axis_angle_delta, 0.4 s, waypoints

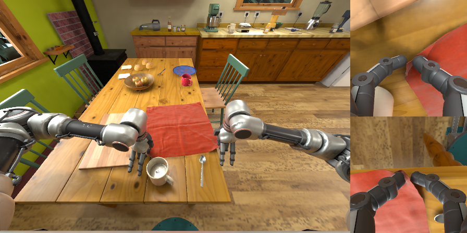R 453 -230 783, 0 0 -100, -100 -4 0, 6, tips 0 -13 144, 23 93 137, 0 11 146, -23 93 137. L 409 139 783, 1 0 -100, 93 -37 1, 6, tips 0 14 144, 23 -96 135, 0 -10 146, -23 -91 138. Base. Head 0 45. Camera 131 0 1315, 71 0 -71, 0 -100 0

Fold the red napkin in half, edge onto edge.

right position: -2.2 -1.0 0.3; rotation: -0.14 0.85 -0.51 0.1; gripper: 2.6; thumb: 0.0 -1.0 0.1; index: 0.0 0.9 -0.8; middle: 0.0 1.1 0.1; ring: 0.0 0.9 -0.8
left position: -2.5 1.4 -0.1; rotation: 0.17 0.75 0.64 0.1; gripper: 2.6; thumb: 0.0 0.8 0.1; index: 0.0 -0.4 -0.4; middle: 0.0 -1.2 0.1; ring: 0.0 -1.2 -0.9
